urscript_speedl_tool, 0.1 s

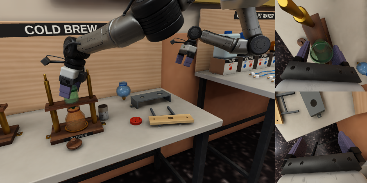R 261 171 948, -33 94 -8, -21 1 98, 94. L -275 205 595, -34 94 3, 10 0 99, 64. Camera 386, -1 34 94, 100 3 0

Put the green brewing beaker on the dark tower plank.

speedl(in_tool([0.000, 0.000, 0.000, 0.00, 0.00, 0.00]), a=5) # right
rq_move(0) # right
speedl(in_tool([0.000, 0.001, 0.000, 0.00, 0.00, 0.00]), a=5) # left
rq_move(65) # left
